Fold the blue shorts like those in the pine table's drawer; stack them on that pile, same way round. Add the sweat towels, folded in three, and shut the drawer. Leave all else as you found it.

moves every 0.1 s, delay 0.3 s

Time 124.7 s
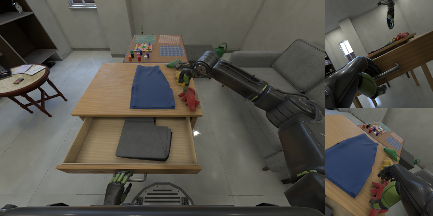C550 R527606378486599498488500599070t515504624i521589625m504589625r488590622l473589609e594570303 L461665277529571564499567426037t515479624i521428625m504427625r487427621l472425609e386603222 E500550

L498493495
L496485489499500501500m499496501
L493474490496502500500m500501500
L490464496493504499500m501504499
L489460502490505498500
L490461505488507498500
L492471510489506498500m500501500
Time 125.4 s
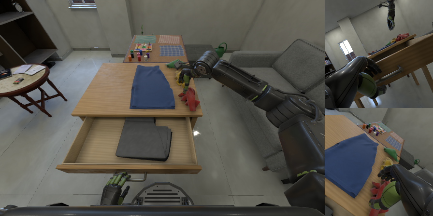C550 R527606378486599498488500599070t515504624i521589625m504589625r488590622l473589609e594570303 L459656274530573561498564423038t515479624i521428625m503424626r487427621l472425609e378593223 E500550

R501499501 L494483516492504499500
R501499502 L496491526494504500500
R501499502 L496494537495503501500
R500499503 L497495545496502502500
R500499504 L498495549496502502500
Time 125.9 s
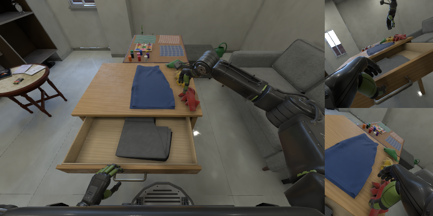C550 R527606378487599498488500599070t515504624i521589625m504589625r488590622l473589609e594570304 L454642281537583542490548413037t515479624i521428625m504427625r487427621l472425609e369574232 E500550

R500499504 L499493547495501502500
R501499504 L501492543494501502500
R501499504 L503490540494500503500
R500500505 L503489538493500503500
R499501506 L504488538492500504500e506507528
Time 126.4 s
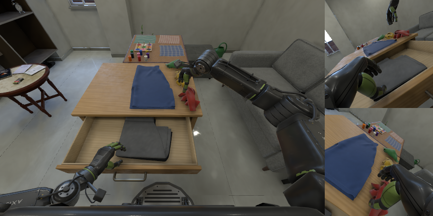C550 R527607380487599498488500599070t515504624i521589625m504589625r488590622l473589609e592569304 L453639305536588532485539409037t515479624i521428625m504427625r487427621l472425609e369574240 E500550

R498502507 L506487538492500505500e507507533
R498503507 L507487537492500505500e510507535
R498503507 L507487537493500505500
R497503507 L508487537493500505500
R497504507 L508487537494500504500
